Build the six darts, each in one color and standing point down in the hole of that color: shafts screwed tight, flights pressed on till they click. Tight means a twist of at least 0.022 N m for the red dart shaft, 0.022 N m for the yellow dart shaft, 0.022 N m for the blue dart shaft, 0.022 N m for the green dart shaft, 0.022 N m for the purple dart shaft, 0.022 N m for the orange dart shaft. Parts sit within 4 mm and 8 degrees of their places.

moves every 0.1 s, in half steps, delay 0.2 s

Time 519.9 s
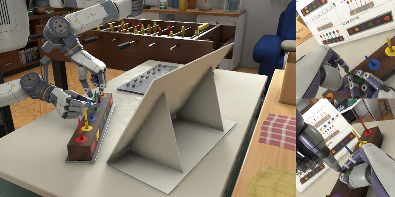C524 R455594454594528518519500402000t515536624i516554625m506545565r490542557l478541552e327598453 L457585455502600499401502516004t515467624i516439625m506457574r490459566l479461559e483520522

hold
hold
Lt500495500i500504500
hold
Lt500495500
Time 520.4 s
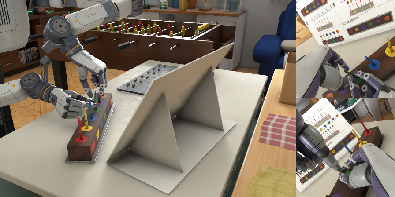C524 R455594454594528518519500402000t515536624i516554625m506545565r490542557l478541552e327598452 L458585455502600499401502516004t515467624i516439625m506457574r490459566l479461559e483520522

Lt500495500i501504500
Lt500495500i501504500
Lt500499500i500501500
Lt500495498i500504498m500500499l500500499
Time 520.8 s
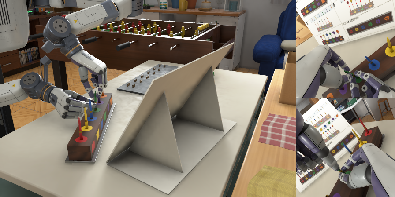C524 R455594454594528518519500402000t515536624i516554625m506545565r490542557l478541552e327598452 L458585455502600499401502516000t515462625i516443625m506457574r490459566l479461559e483520522

Lt501491496i501509496m501500497r500500497l500500497
Lt501490496
Lt501490497i502510497m500500497
L500500500500516500500t501490497m500500497r500500497l501500498
L502500500502558500500m500500497l501499498e505478556
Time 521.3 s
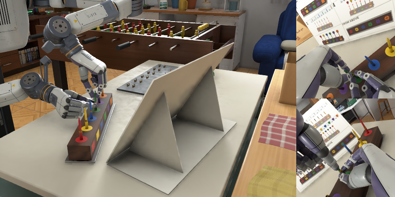C524 R455594454594528518519500402000t515536624i516554625m506545565r490542557l478541552e327598452 L457585455502600499401502516000t515460624i516444625m507457572r490459563l479460557e483520522

L502500500502594500500m500500497r500500497l500500498e506462597
L500500502502612500500m500500497r499500497l500500498
L500500502502614500500e488466611
L500502500502612500500m500500497r500499497l500499498
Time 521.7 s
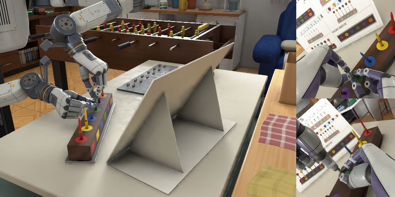C524 R455594454594528518519500402000t515537624i516554625m506545565r490542557l478541552e327598452 L458585455502600500413502550000t515460624i517444625m506456569r491459561l479460555e484516532

L500502498500602502500e487460564
L500500498500584502500m500500497r500499498l500499498
L500500500500568502500e494444501
L500500500500560502500
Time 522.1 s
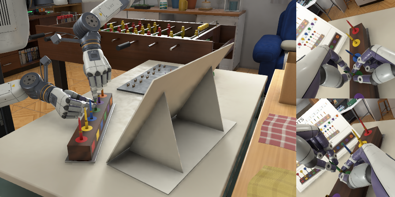C524 R455594454594528518519500402000t515537624i516554626m506545565r490542557l478541552e327598452 L457585455503600501472500596000t515460624i517444625m506456566r490459558l479459553e482509550

L502500500500556502500t502490497m500499499r500499499l500499499
L504500497500550500500e498466480
L502500498500548500500e503508493
L500502500500546500500e506546511
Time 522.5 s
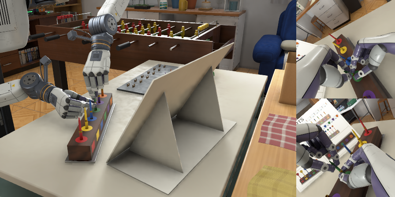C524 R455594454594528518519500402000t515537624i516554625m506545565r490542557l478541552e327598453 L457585455502600500513500599000t515460624i517444625m507456564r490459557l478459551e481497548

L498500500500546500500e508560509
L498502500502552500500
L498502500502570500500
L498502498502586500500
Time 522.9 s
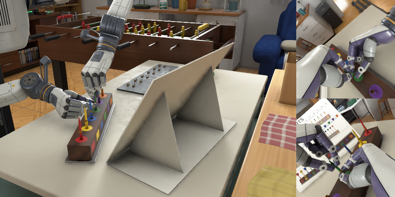C524 R455594454594528518519500402000t515537624i516555626m506545565r490542557l478541552e327598453 L458585455502600500548499588000t515460625i517445625m507455563r490458556l478458551e482503548

L498500498502600502500
L500500498502610502500e507520415
L500500500502612500500
L498500500502614500500e497506396
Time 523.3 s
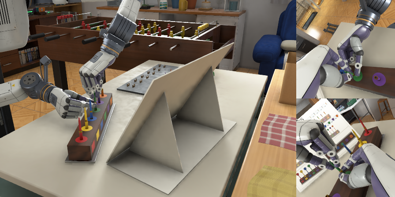C524 R455594454594528518519500402000t515537624i516554625m506545565r490542557l478541552e326598453 L457585455502600500589498546000t515460625i517445625m507455563r490458556l478458551e484511540

L498500500504614499500
L500502500504616497500e485494399
L500502500504614497500
L500500500504610497500t502489496i501507497r499499500e480484422
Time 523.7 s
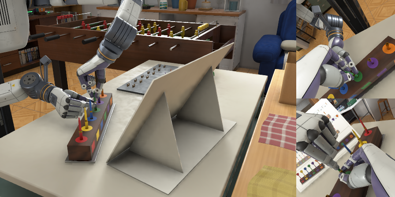C524 R455594454594528518519500402000t515536624i516554625m506545565r490542557l478541552e327598453 L457585455501600499595499468000t516461625i517445625m507455563r490458556l478458551e483513520

L500500502502578498500
L502500502501536496500
hold
hold
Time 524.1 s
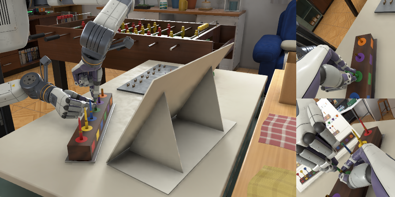C524 R455594454594528518519500402000t515536624i516554625m506545565r490542557l478541552e327598453 L457585455501600499550499414000t516460625i517445625m507455563r490457556l478458551e480511506

hold
L500500498500500500500
Rt500507497i501495498 Lt500494498i500505498
Lt500499500i500501500
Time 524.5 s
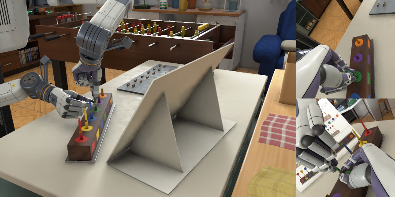C524 R455594454594528518519500402000t515536624i516554625m506545565r490542557l478541552e327598453 L457585455502600500547499412000t517460624i517444625m507455563r490457556l478458551e480511505

Lt500502500i500498500
Lt500504500i500496500
hold
hold
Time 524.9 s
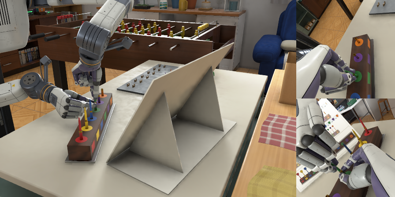C524 R455594454594528518519500402000t515536624i516554625m506545565r490542557l478541552e327598453 L457585455502600500547499412000t516461625i516443625m507455563r490457556l478458551e480511505

Lt500503500i499500500m500500502r500501502l500501501
Lt499503500r500502504l500502504
L500500500500484500500i499500500m500501507r500501503l501503504
L500500500498442500500m500501504r500501506l501502505
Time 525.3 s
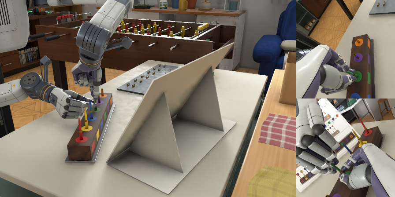C524 R455594454594528518519500402000t515537623i516554625m506545565r490542557l478541552e327598453 L457585455502600499547499412002t516465625i516440625m507455563r490457556l478458551e480511505

L502500500498406500500m500502505l501500503e516510558
L502500502498390500500m500501504r500500504l500500503
Re500500500 L502500502498386500500r500500502l500500503e516502589
L500502500496388501500r500500502l500500502
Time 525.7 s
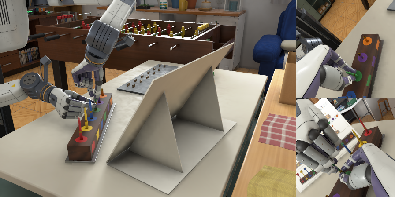C524 R455594454594528518519500402000t515537623i516554625m506545565r490542557l478541552e327598453 L457585455502600500575498433004t516467625i516440625m507457569r490459562l478461556e482512511

L502500500496386501500m500499502e505494603
L502500500496388503500l501500501
L502498500496388501500r500501501e495484595
L500498500496390501500
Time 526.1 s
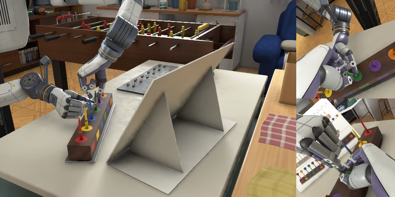C524 R455594454594528518519500402000t515537623i516554625m506545565r490542557l478541552e327598452 L457586455503600500600497508004t515467625i516440625m507457573r490459565l478461559e484513529

Rt502506499 L500498500496400501500e489456566
L500500502496416501500
L500498500496434499500
L498500500498444500500
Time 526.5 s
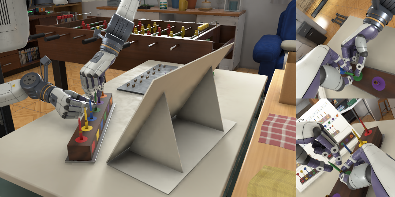C524 R455594454594528518519500402000t515537623i516554625m506545565r490542557l478541552e327598452 L458585455502600501566498575004t515467625i516440625m507457574r490460566l479461560e482508546

L498500500498444500500e496484511
L498500502498444500500
L500500500498444500500
L502500500498444500500
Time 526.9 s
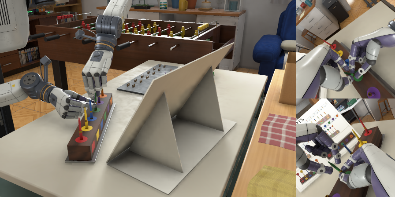C524 R455594454594528518519500402000t515537624i516554625m506545565r490542557l478541552e327598453 L458585455502600500528499596004t515467625i516440625m507457574r490460566l479461560e481501549

L502500500500438500500
L502500500500424500500
L500500500498410500500e511544463
L500500500496398499500e510534431
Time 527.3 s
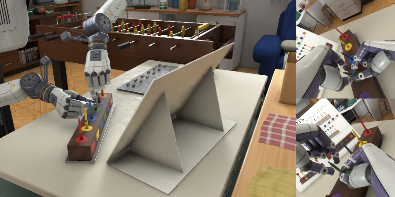C524 R455594454594528518519500402000t515537624i516554625m506545565r490542557l478541552e327598453 L457585455502600500493500600004t515467625i516440625m507457574r490460566l479461560e481508552

L500500500498392498500
L500500498498386500500
L500502498500392500500e500536382
L498502500502428498500
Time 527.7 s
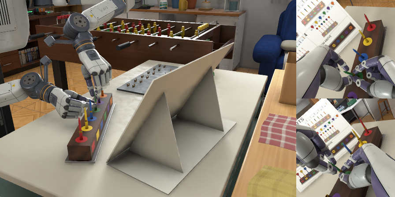C524 R455594454594528518519500402000t515537624i516554625m506545565r490542557l478541552e327598453 L458585455502600499427502568004t515467625i516440625m507457574r490460566l479461560e483515540

L498500500502470498500
hold
hold
hold
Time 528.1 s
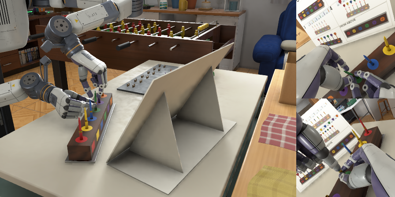C524 R455594454594528518519500402000t515537624i516554625m506545565r490542557l478541552e327598453 L457585455502600499403503522004t515467625i516440625m507457574r490460566l479461560e483521524

R500500500
L502502502
hold
hold
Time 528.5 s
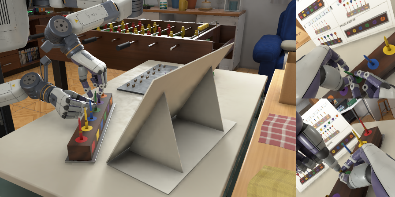C524 R455594454594528518519500402000t515537624i516554625m506545565r490542557l478541552e326598453 L457585455502600499403502522004t515467625i516440625m507457574r490460566l479461560e483521524

hold
Lt499494500i500504500
hold
Lt500494500
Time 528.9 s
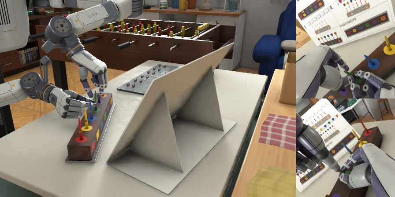C524 R455594454594528518519500402000t515537624i516554625m506545565r490542557l478541552e326598453 L458585455502600499403502522004t515467625i516440625m507457574r490460566l479461560e483521525

Lt500494500i500504500
Lt500499499i500504500
Lt500497499i500501500
Lt501493498i501505498r500500499l500500499
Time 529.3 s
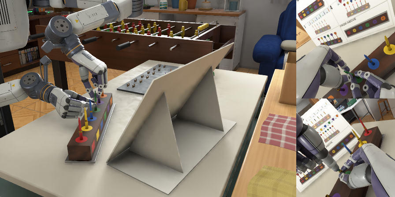C524 R455594454594528518519500402000t515537624i516554625m506545565r490542557l478541552e326598453 L458585456502600499403502522000t515462625i516443626m507457574r490460566l479461560e483521525

Lt502488496i502509496m500500497r500500497l500500497
Ll501500497
Lt501488496i501510497m500500497r500500497
L500500498500506500500m500500497r500500497l501499497
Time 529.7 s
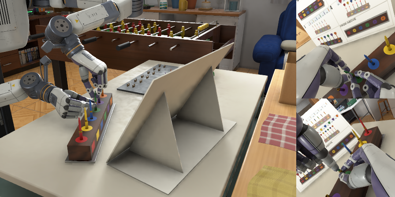C524 R455594454594528518519500402000t515537624i516554625m506545565r490542557l478541552e326598453 L458585456502600499403502522000t515461625i516444625m507457573r490460565l479461559e483521525

L502500498502544500500m500500497
L502500500502584502500i502510496m500500497r500500497e504468589
L502500502502608502500m500500497r500499497l500500498
L500500502502612500500e493464612
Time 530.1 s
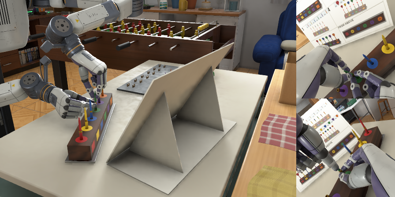C524 R455594454594528518519500402000t515537624i516554625m506545565r490542557l478541552e326598453 L458585455502600500406502533000t515460624i516444626m507457569r490460561l479460555e484520527

L500500500500610500500m500500497r500499497l500500498
L500500500500602502500e485460564
Re500502500 L500500500500586502500e490448531
L500498500498568500500t502489497m500499498r500499499l500499499
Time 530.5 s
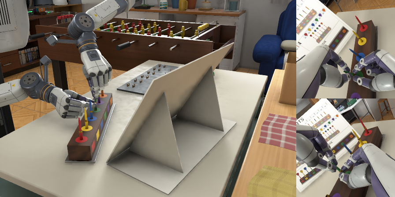C524 R455594454594528518519500402000t515537624i516555625m506545565r490542557l478541552e326598453 L458585455502600501455500589000t514460624i517445625m507456566r490459558l479460553e482512548

L500498498498556500500e497446486
L498502500500552502500
L502500498502552500500t503488496r500499499l500499499e500464480
L502500498500550500500e502508491
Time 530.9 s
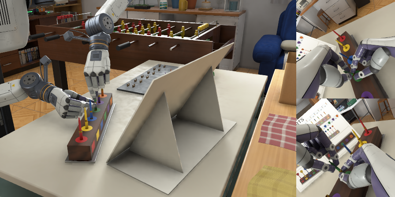C524 R455594454594528518519500402000t515537624i516554625m506545565r490542557l478541552e326598453 L457585455502600500506500600000t514460625i517445625m507456563r490459557l478459552e481502551

L500500498500550500500e505542505
L500500500500550500500
L498500502502554500500
L498500500502572500500
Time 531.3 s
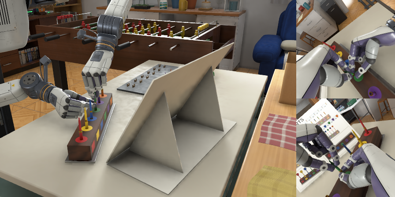C524 R455594454594528518519500402000t515537624i516555625m506545565r490542557l478541552e326598453 L458585455502600500541499591000t515460625i517445625m507455563r490458556l478458551e481501549

L498500498502590502500
L498500498502604502500e511532424
L500500498502608500500
L498500498502614500500e501508398
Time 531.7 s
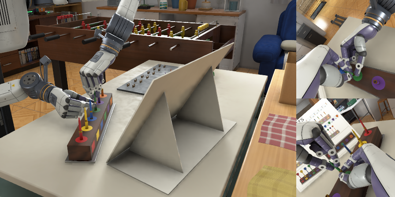C524 R455594454594528518519500402000t515537624i516554625m506545565r490542557l478541552e326598453 L458585455502600500580498560000t515460625i517445625m507455563r490458556l478458551e483510543

L498502500504614499500
L500500500504614499500e491498400
L500500500504612497500
L500500502504612497500e482488412
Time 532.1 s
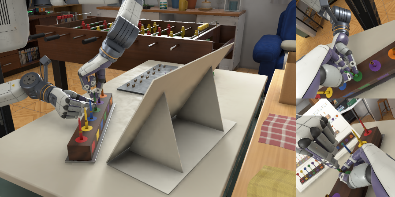C524 R455594454594528518519500402000t515537624i516554625m506545565r490542557l478541552e326598453 L457585455502600499599498487000t515460625i517445625m507455563r490458556l478458551e484513525

L498502502504610497500
L500500500502578498500
L502500500502534498500
hold
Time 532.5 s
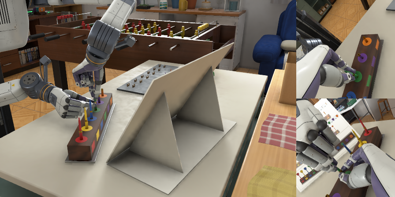C524 R455594454594528518519500402000t515537624i517554625m506545565r490542557l478541552e326597453 L457585455501600499560499420000t516460625i517445625m507455563r490458556l478458551e481512508

Lt501490496i501508497r499499500
Lt500493497i500505498
Lt500497499i500502499r500499500
Lt500501500i500499500r501501500
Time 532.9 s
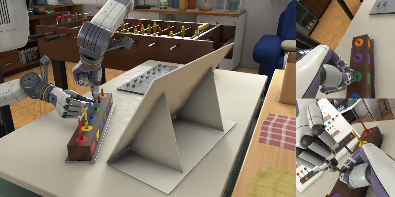C524 R455594455594528518519500402000t515537624i517554625m506545565r490542557l478541552e326597453 L457585455501600500548499412000t516460625i517444625m507455563r490458556l478458551e480512505

Lt500503500i500498500
Lt500504500i500496500
Lt500507500i500495500m500500502r499500503l500501503
Lt500505500i500497500m500501507r499501504
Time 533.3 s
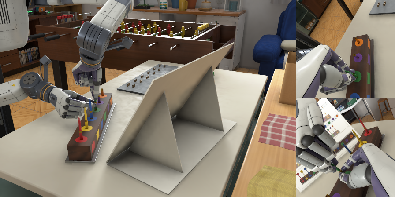C524 R455594454594528518519500402000t515537624i517554625m506545565r490542557l478541552e326597453 L457585455502600500548499412000t516462625i516443625m507455563r491458556l478458551e480511505

Lt499502499i499499500m499500506r500502508l501502506
L500500500500498500500m499500503r500501506l501501503
Re500502500 L500500500498466500500t499499500m500501504l500500502e506498517
L500502500498422500500m500501504r500500502l500500502
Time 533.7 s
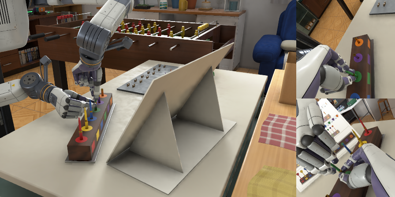C524 R455594454594528518519500402000t515537624i517554625m506545565r490542557l478541552e326597453 L457585455502600500548499412005t516468625i516439625m507456568r490459560l478460554e480511505

L502500502498396500500m500501504r500500502e516506568
L502500502498388500500m500500502
Re500502500 L502500500496386501500m500499502l500500502e515500593
L502500500496386501500
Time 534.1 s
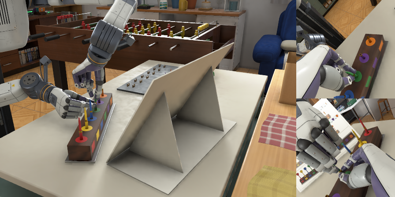C524 R455594454594528518519500402000t515537624i517554625m506545565r490542557l478541552e326598453 L457585455502600500581498441004t515467625i515439625m506457572r490460565l478460557e482512513

L502498500496388501500e504496599
L502500500496388501500l501501501
L502500502496388501500e492478591
L500500502496390501500e489464576
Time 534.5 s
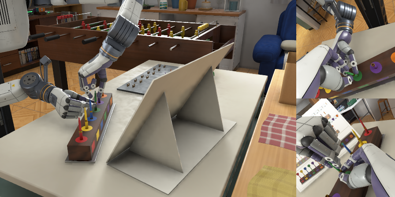C524 R455594454594528518519500402000t515537624i517554625m506545565r490542557l478541552e326598453 L457585455503600500599497517004t515467625i515439625m506456574r490460566l478460559e484512532

L500498500496408501500e489454553
L500498500496428501500
L500500500498442500500
L500500500498446500500e496474509
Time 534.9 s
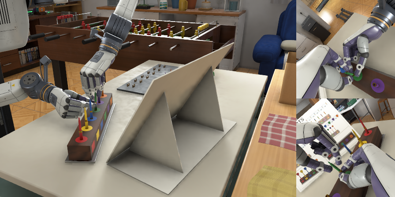C524 R455594454594528518519500402000t515537624i517554625m506545565r490542557l478541552e326598453 L458585455502600500560498580004t515467625i516439625m506456574r490460566l479461560e482506547

L498500500498446500500e498506519
L498500502498442500500e497538527
L500502502498440500500
L502500500498438500500
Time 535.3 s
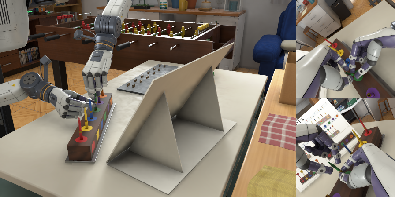C524 R455594454594528518519500402000t515537624i517554625m506545565r490542557l478541552e326598453 L458585455502600500525499597004t515467625i516439625m506456574r490460566l479461560e481501550

L502498498498428500500
L502500500498414500500
L502500500498402498500e510538441
L500500500498394498500
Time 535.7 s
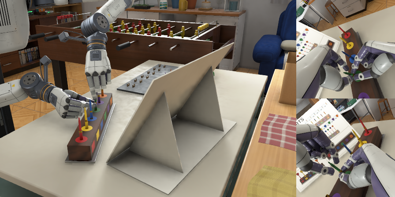C524 R455594454594528518519500402000t515537624i517554625m506545565r490542557l478541552e327599453 L458585455501600500479500598004t515467625i516439625m506456574r490460566l479461560e481511553

L500500498498390500500e509532386
L498502500500386500500
L500500500500412498500
L498502500502454498500
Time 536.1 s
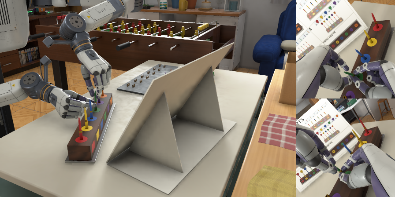C524 R455594454594528518519500402000t515537624i517554625m506545565r490542557l478541552e326598453 L458585455501600499419502558004t515467625i516439625m506456574r490460566l479461560e484518538

hold
hold
hold
Lt500494500i500504501
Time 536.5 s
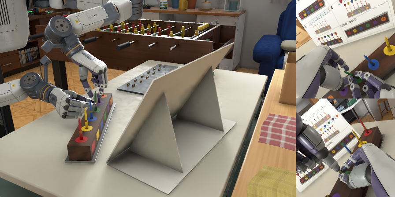C524 R455594454594528518519500402000t515537624i517554625m506545565r490542557l478541552e326598453 L458585455502600499402503521004t515467625i516439625m506456574r490460566l479461560e483523525

L500500500
Lt500494500i500505500
Lt500494500i501508499
Lt501498499i501505499
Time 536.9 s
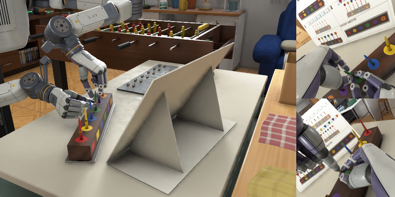C524 R455594454594528518519500402000t515537624i517554625m506545565r490542557l478541552e326598453 L458585455503600499402503522000t515463625i516442626m506456574r490460566l479461560e483523525

Lt501494497i502508497m500500499r500500499l500500499
L500502500500524502500t501489495i502511495m500500497r500500497l500500497e503482522
L502502500502566502500t501489496l501500497
L502498500502600500500m500500497r500500497
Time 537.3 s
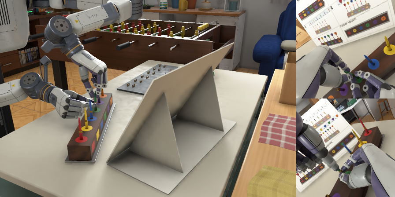C524 R455594454594528518519500402000t515537624i517554625m506545565r490542557l478541552e326598453 L458585455503600499402503522000t515462625i516445626m506456574r490460566l479461560e483523525

L500498502502612500500m500500497r500500497l501499497e493466614
L500498500500610500500i502510497m500500497
Re500500502 L500500498500606502500m500500497r500500497e486460579
L500500498500598502500m500500497r500500497l500500498e489446547
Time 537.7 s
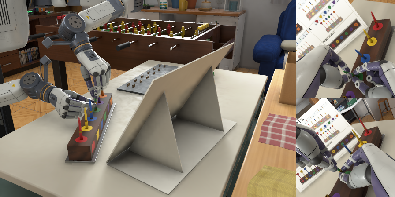C524 R455594454594528518519500402000t515537624i517554625m506545565r490542557l478541552e326598453 L458586455502600501432501573000t515461624i516445625m506456570r490460562l479461556e483517542

L500498500498580500500
L500498500498564500500m500500497r500499497l500500498
L500500500500558502500t502492498i501509497m500500497l500499498
L502500498502556500500t501493498i500508497
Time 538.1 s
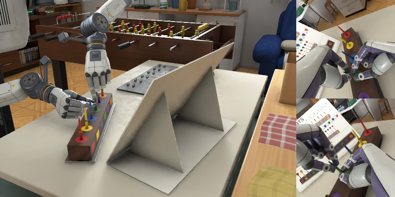C524 R455594454594528518519500402000t515537624i517554625m506545565r490542557l478541552e326598453 L458585455502600500492500600000t515461624i517445626m506456567r490460559l479460553e481507552

L504498497500554500500t501495499i500504499m500499499r499498499e501492487
L502500498500552500500m500500501r499499501l500500501e504534501
L500500500500554500500t501494498m500500502r499499502l500500502
L498500502502558500500t501493498i501506498r500500502
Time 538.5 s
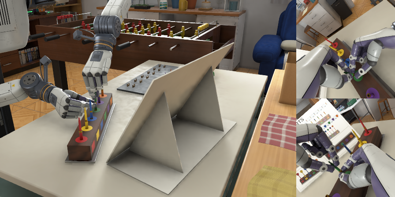C524 R455594454594528518519500402000t516537624i517554625m506545565r490542557l478541552e326598453 L458585455503600500532499595000t515462625i516446626m507456564r490459557l479459552e481501549

L498500500502576500500t500492497i501507497
L498500498502594502500t500492497i501508497m500500499r500500499l500500499
L498500498502606502500t500491497i501508497e510526422
L498500498502610500500t500490497i501509497m500500498r500499498l500499498
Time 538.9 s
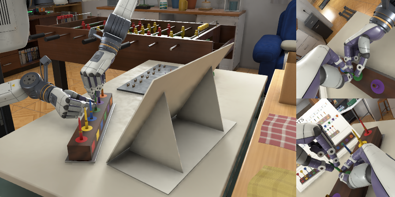C524 R455594454594528518519500402000t515537624i516554625m506545565r490542557l478541552e326598453 L458585455503600500569498573000t516461625i516445626m507456566r490458559l478459553e482509547

L498500498502612500500t500489497i502510497m500499498r500499498e504506399
L498500500504612499500t500489496
L500500500504614497500e491496400
L500502500504612497500
